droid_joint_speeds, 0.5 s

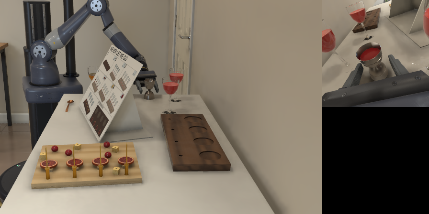R joints -66 55 84 -88 58 -45, 461 425 860, 91 -6 -41, -6 -100 -1, 68. Torso joints 442. Base. Camera 2107 -201 1348, -88 37 -31, 38 93 3

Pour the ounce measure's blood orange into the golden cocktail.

[0.02, 0.01, -0.02, -0.01, -0.01, -0.01, 0.74, 0.000, 0.000, 0.000, 0.000]
